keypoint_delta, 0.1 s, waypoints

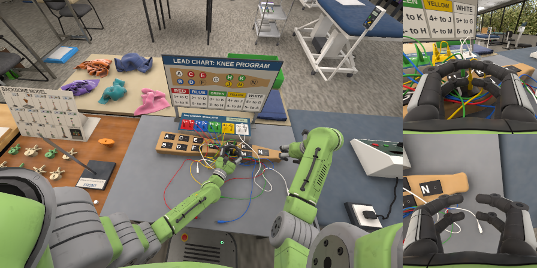R 411 675 342, 7 97 25, 96 0 -29, 19, tips 18 -18 131, 18 18 131, -18 18 130, -18 -18 131. L 168 696 405, 52 1 85, 85 0 -52, 0, tips 18 6 132, 18 -5 132, -18 -9 131, -18 11 131. Base. Camera 1544, 0 82 58, 100 0 0

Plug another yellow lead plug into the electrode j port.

R499499500505501497497501500t500500500i500500500m500500500r500500499 L499498500505500496498500501t500479482i500529474m500526479r500473480
